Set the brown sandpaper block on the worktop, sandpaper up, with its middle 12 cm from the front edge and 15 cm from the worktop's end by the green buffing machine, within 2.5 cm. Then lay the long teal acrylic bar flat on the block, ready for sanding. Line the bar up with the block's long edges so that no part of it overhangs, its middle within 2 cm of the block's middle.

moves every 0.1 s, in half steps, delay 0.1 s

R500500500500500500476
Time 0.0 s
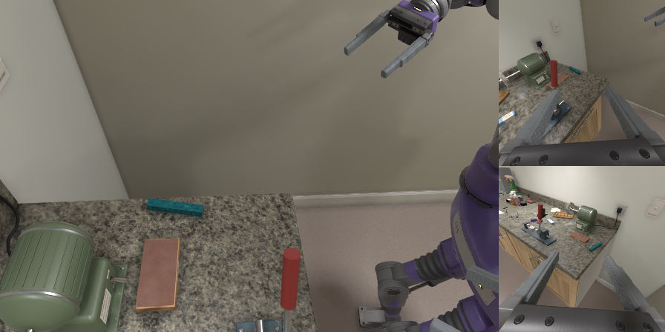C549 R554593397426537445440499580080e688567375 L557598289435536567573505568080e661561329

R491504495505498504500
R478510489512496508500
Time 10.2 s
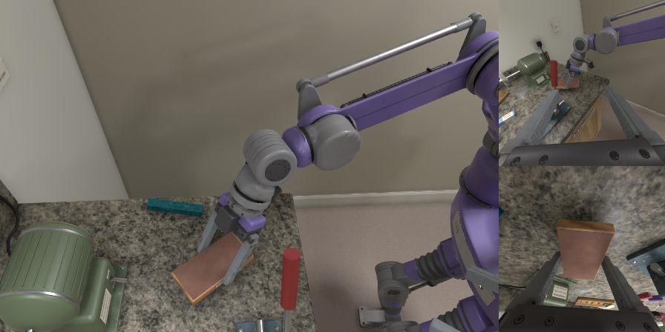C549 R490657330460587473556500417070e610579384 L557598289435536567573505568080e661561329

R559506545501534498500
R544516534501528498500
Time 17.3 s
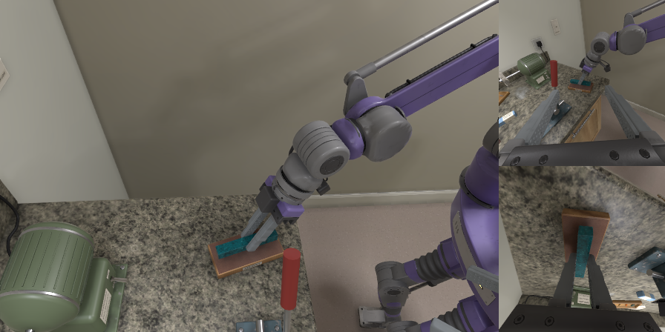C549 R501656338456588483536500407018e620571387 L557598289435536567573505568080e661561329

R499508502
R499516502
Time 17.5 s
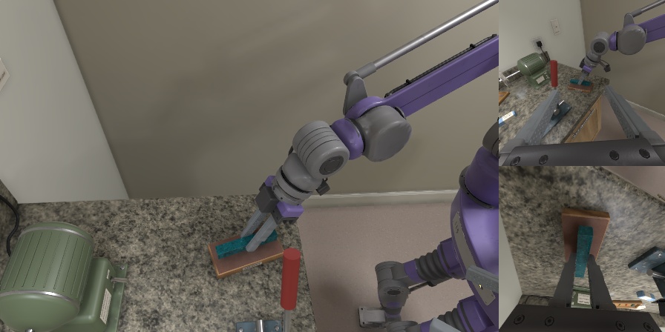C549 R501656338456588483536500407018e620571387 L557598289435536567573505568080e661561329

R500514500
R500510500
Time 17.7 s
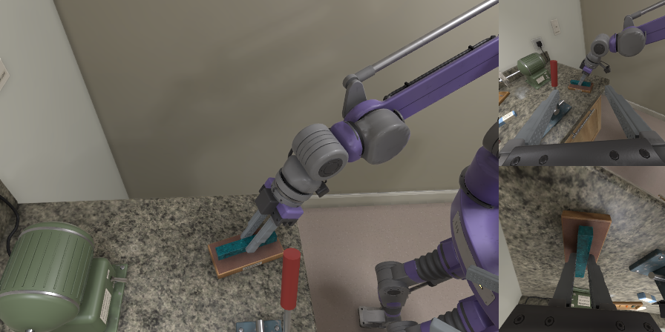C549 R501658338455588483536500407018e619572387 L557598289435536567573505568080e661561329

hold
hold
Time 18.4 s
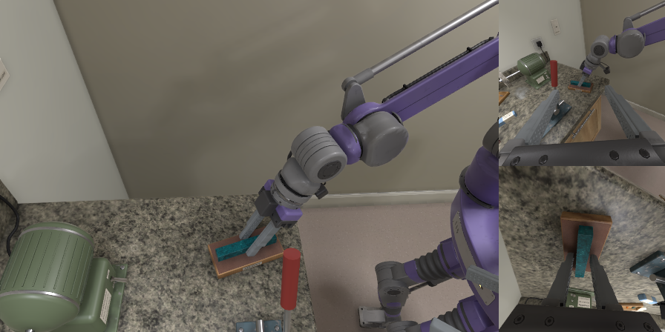C549 R501659338455588483536500407050e619572387 L557598289435536567573505568080e661561329

R500500500500500500531
hold
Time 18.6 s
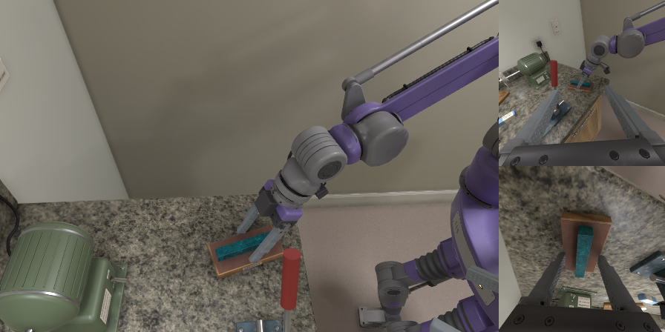C549 R500659338455588483536500407071e619572387 L557598289435536567573505568080e661561329

hold
hold
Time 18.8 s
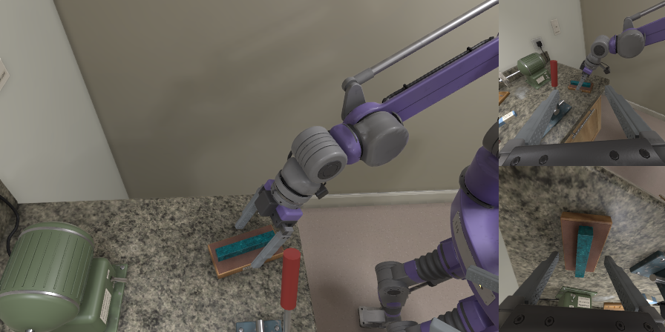C549 R501659338455588483536500407080e619572387 L557598289435536567573505568080e661561329

R500496500
R504474501
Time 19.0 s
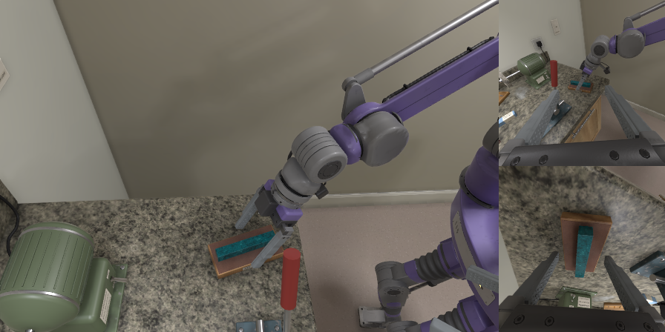C549 R501658338455588483536500407080e619572387 L557598289435536567573505568080e661561329

R508448502
R519422508
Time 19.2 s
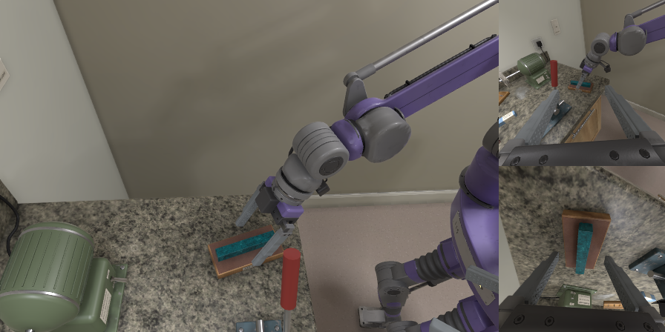C549 R501653338456588483536500407080e621570388 L557598289435536567573505568080e661561329

R528410511
R530418511
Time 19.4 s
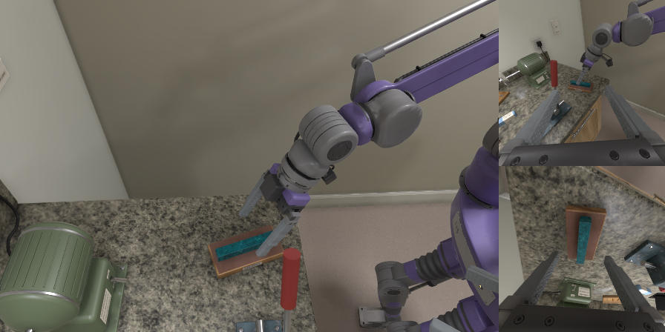C549 R504643339456588483536500407080e626568390 L557598289435536567573505568080e661561329

R524438509
R513466506
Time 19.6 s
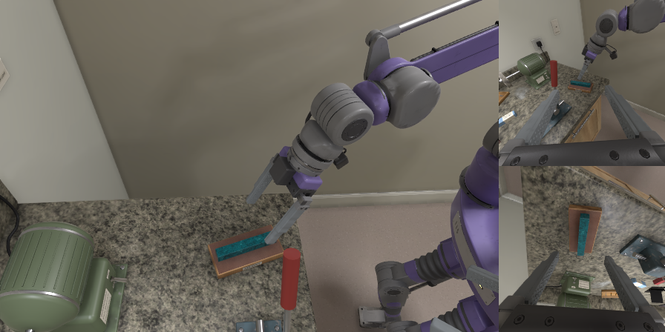C549 R507636340456588483536500407080e630566391 L557598289435536567573505568080e661561329

hold
hold
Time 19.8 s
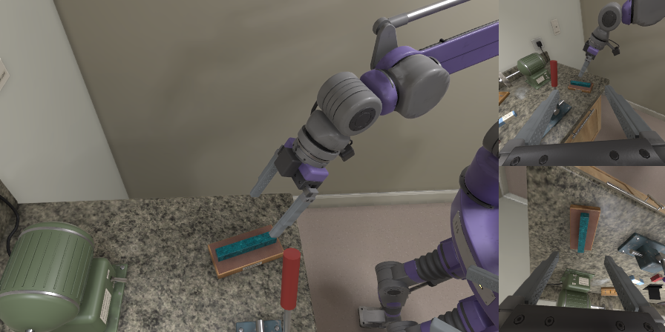C549 R508635340456588483536500407080e630566391 L557598289435536567573505568080e661561329

R500500500
hold
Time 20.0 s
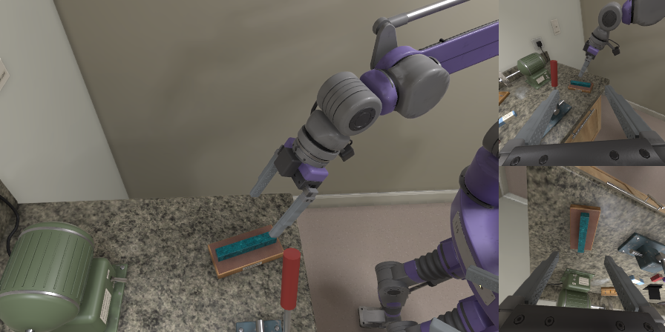C549 R508635340455588483536500407080e630566391 L557598289435536567573505568080e661561329

hold
hold
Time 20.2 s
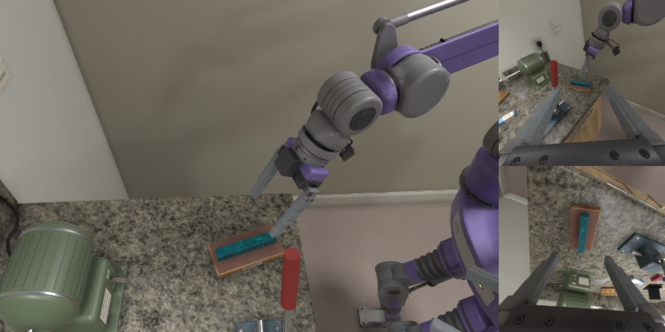C549 R508635341455588483536500407080e631566392 L557598289435536567573505568080e661561329

hold
hold
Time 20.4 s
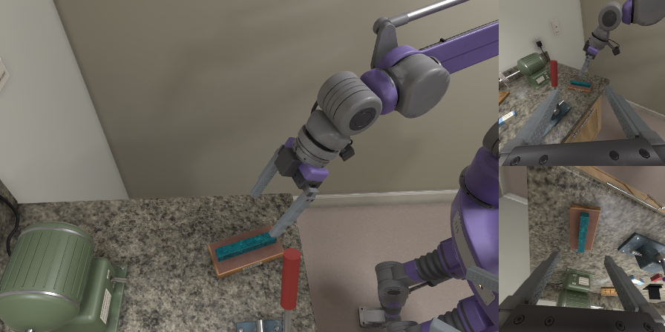C549 R508635340455588483536500407080e631566392 L557598289435536567573505568080e661561329

hold
hold
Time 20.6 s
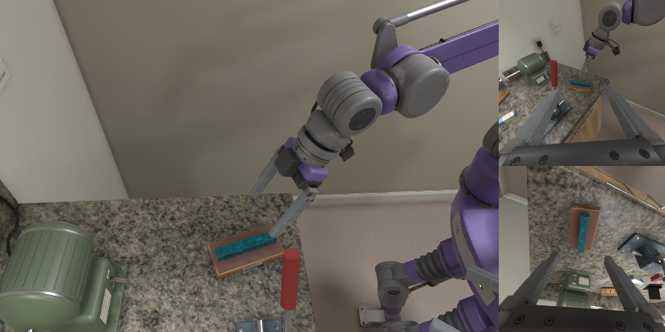C549 R508635340455588483536500407080e631566391 L557598289435536567573505568080e661561329

done
